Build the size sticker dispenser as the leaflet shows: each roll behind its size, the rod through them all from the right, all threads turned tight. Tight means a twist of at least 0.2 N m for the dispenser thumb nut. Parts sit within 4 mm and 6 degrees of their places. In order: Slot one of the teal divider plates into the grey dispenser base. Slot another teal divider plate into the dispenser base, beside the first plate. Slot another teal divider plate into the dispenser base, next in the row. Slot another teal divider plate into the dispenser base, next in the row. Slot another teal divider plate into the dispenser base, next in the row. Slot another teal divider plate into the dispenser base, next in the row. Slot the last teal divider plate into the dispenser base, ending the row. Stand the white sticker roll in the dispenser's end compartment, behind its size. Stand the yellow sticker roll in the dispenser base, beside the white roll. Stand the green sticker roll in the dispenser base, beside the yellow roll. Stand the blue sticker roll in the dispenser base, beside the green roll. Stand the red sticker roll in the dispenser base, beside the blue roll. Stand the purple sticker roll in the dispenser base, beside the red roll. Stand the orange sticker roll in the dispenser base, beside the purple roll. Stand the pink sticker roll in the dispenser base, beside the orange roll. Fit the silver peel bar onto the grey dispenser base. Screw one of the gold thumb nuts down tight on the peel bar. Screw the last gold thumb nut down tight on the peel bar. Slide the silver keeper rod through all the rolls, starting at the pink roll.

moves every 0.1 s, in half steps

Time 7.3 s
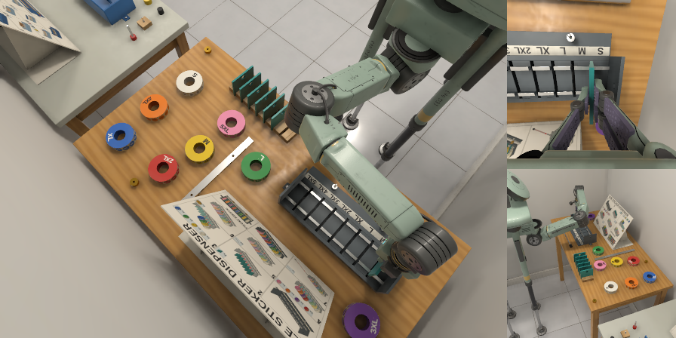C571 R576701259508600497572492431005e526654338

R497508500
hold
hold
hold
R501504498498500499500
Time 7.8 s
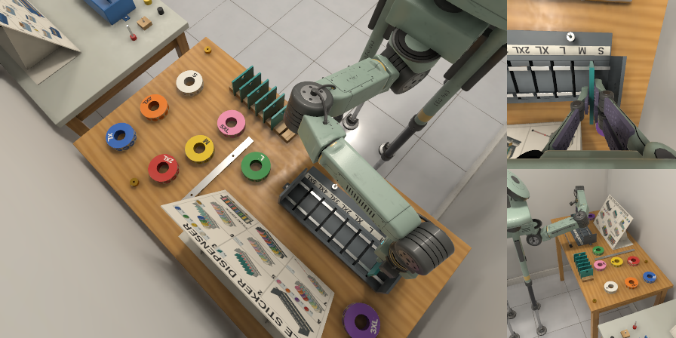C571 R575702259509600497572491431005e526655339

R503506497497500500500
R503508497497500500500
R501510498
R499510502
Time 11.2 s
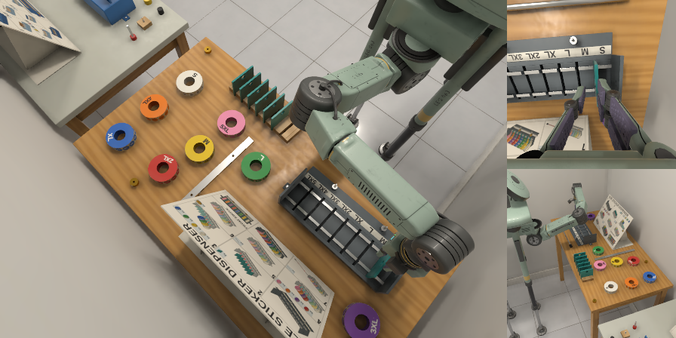C571 R575697261500600498564499423020e529649338

R467490558500548500500
R460496576503562500500e459500570
R452498588503572500500e456504583
R448498592501578498500
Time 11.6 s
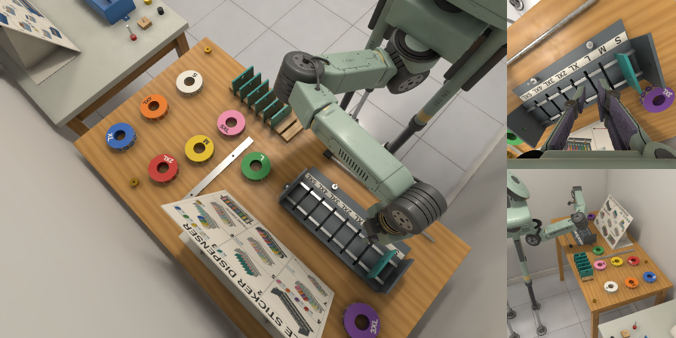C571 R565696279500600498519498402020e521648354

R449498595501578498500e469490605
R447498597503578500500e470510601
R446498598503582500500e477508608
R446498596503580500500
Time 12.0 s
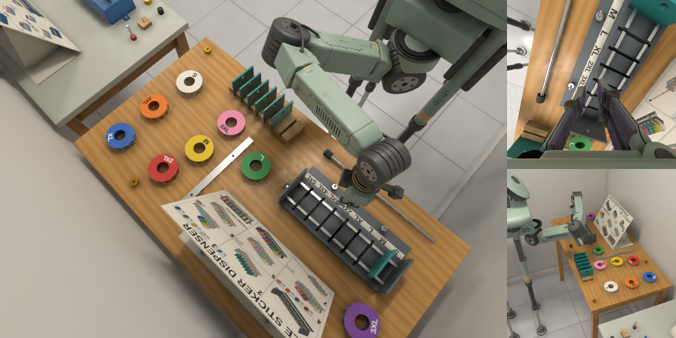C571 R554695300499600498460498408020e514648378

R447496597503580500500
R446498598501582498500
R446498598501582498500e512510617
R446498598503582500500e514522611
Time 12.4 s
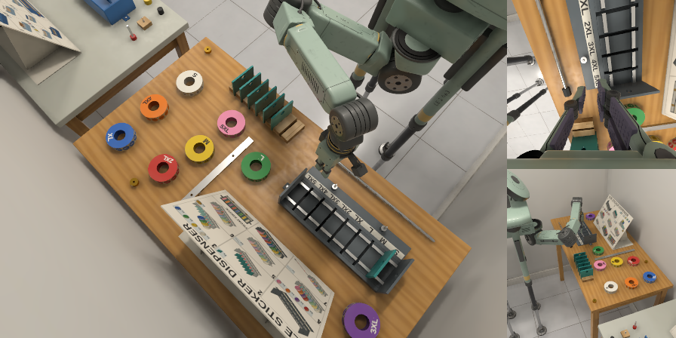C571 R542694321499600499414499449020e516647405

R447498594503578500500
R445498597501580498500
R447496597501578498500
R447496597501580498500
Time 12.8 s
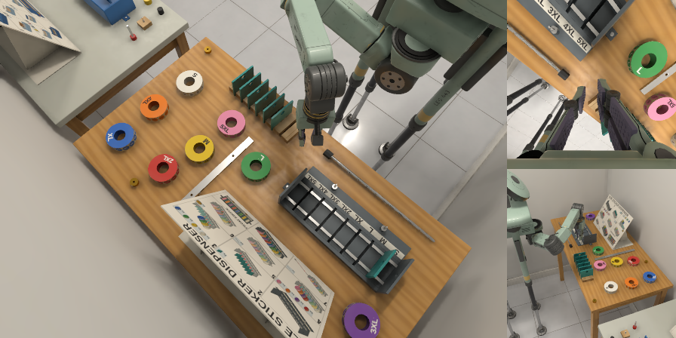C571 R530694343500600499400500508020e525648430

R447498594503580500500
R450498591503576500500
R455498582502568501500
R462500570500556500500
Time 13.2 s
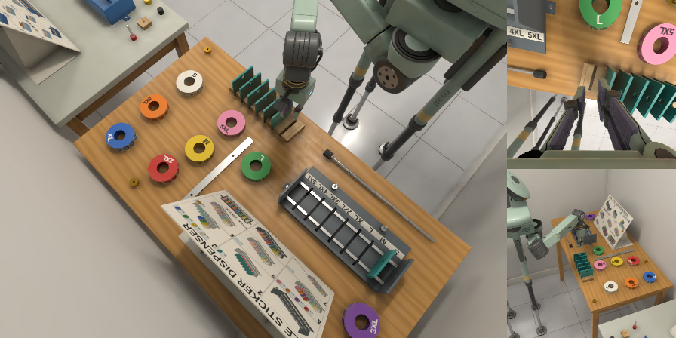C571 R520693362500600499419500559020e540647447

R472504549500540500500
R479508534502530501500
R490518518503516500500
R496524507
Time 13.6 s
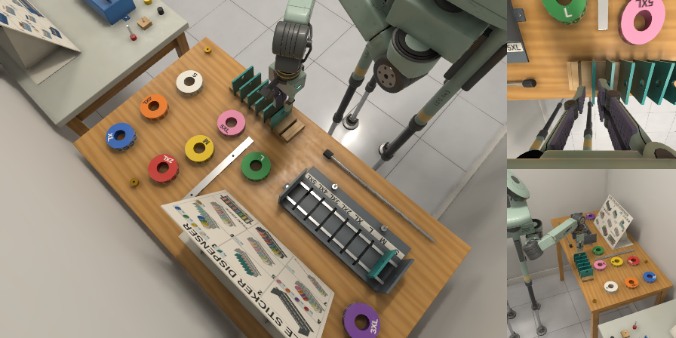C571 R516696368500600500432501573020e546647453

R499518502
hold
hold
hold
R499510502
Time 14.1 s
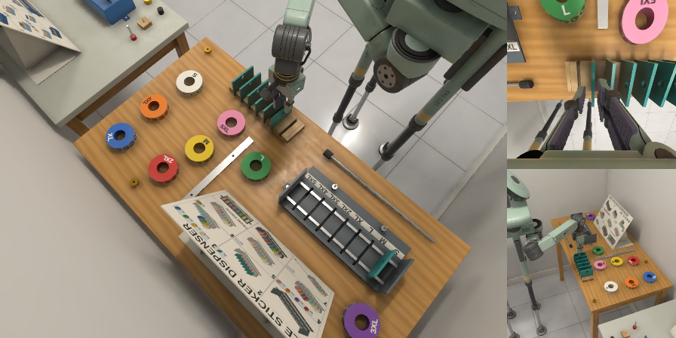C571 R516698368500600500432500573020e546648453

R500524503
R500540503
R500550500
R500544500
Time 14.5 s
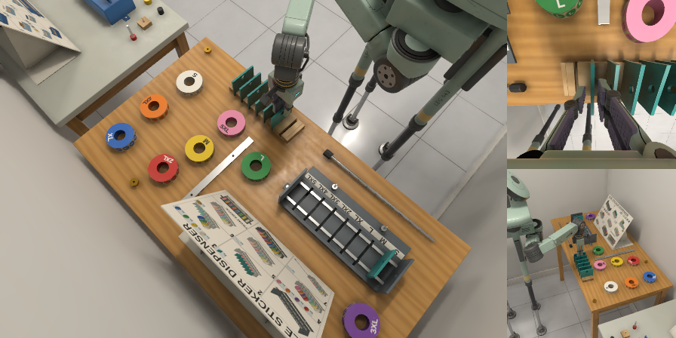C571 R516704369500600500432500573020e545651454

R500528500499500502500
R500514500
R500504500
hold
R500500500500500500480
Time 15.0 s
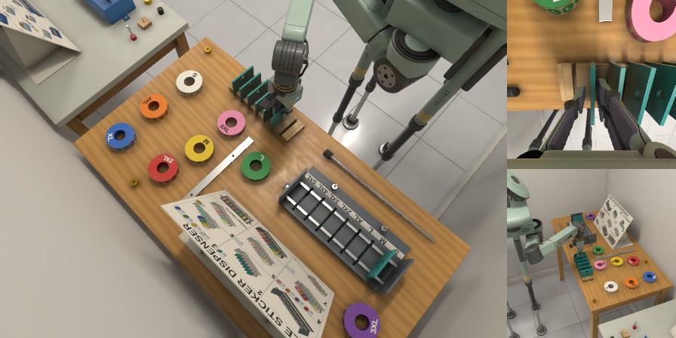C571 R516710369500600500432500573020e545653455

hold
hold
hold
hold
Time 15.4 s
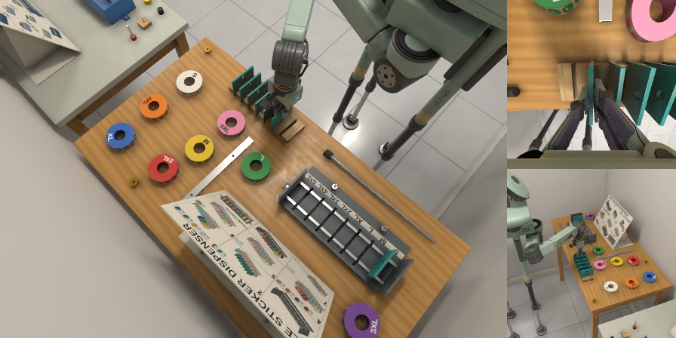C571 R516710369500600500432500573006e545653455

hold
hold
hold
hold
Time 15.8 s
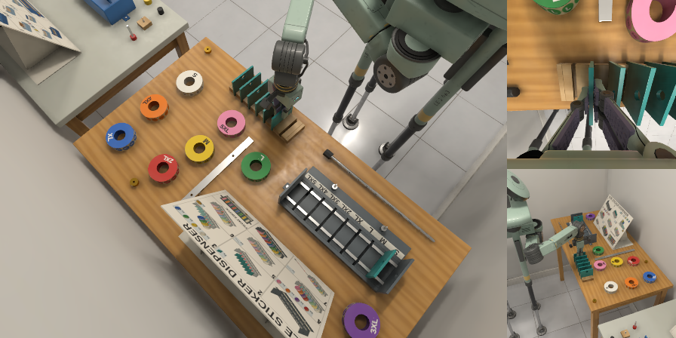C571 R516710369500600500432500573006e545653455

hold
R500484500
R501464498
R505438491
